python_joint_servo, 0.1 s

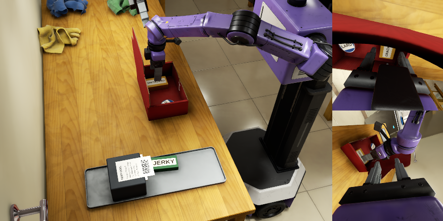R joints 94 56 89 76 5 -89 47, 570 -189 249, -4 93 -35, 17 35 92, 40. L joints 119 -14 41 59 -14 -76 70, 561 -65 83, 5 0 -100, 1 -100 0, 64. Torso joints 712. Base. Camera 772 1020 1028, -16 -67 -73, -97 23 0
right.servo_j([1.648, 0.979, 1.558, 1.329, 0.094, -1.554, 0.818])
right.gripper.move(0.040)
left.servo_j([2.068, -0.245, 0.721, 1.033, -0.237, -1.333, 1.227])
left.gripper.move(0.064)
torso.move(0.712)
base.move(0.000, 0.000, 0.000)

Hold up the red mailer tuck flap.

right.servo_j([1.574, 0.882, 1.546, 1.183, 0.383, -1.566, 1.218])
left.servo_j([2.232, -0.053, 0.725, 1.294, -0.256, -1.304, 1.183])
